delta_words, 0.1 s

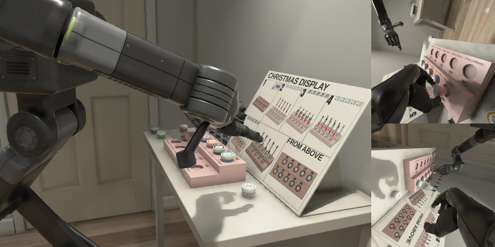R 127 190 612, 77 50 40, -47 0 88, 25, tips 15 19 125, 15 75 126, 6 43 74, -10 40 66, -21 39 59. L 44 276 994, 52 85 -4, 7 0 100, 17, tips 15 -25 124, 16 -68 125, 7 -44 63, -10 -42 56, -22 -42 51. Base. Camera 367, 0 26 96, 100 0 0

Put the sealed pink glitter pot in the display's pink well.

R open 1t500500500i500500500m500500500r500500500l500500500 L down 6 away 1 tipaway 0 close 15t501487497i502513497m500500500r500500500l500500500 B500500500
